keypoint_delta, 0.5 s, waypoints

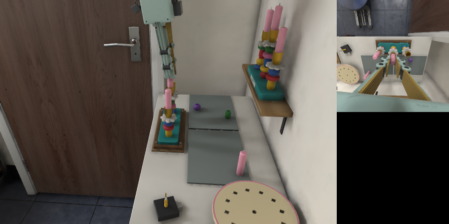R 3 357 807, 13 99 -3, 21 0 98, 18. Base. Camera 599, 0 54 84, 100 1 0

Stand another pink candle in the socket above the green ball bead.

R500500500498501490502501510 B500500500
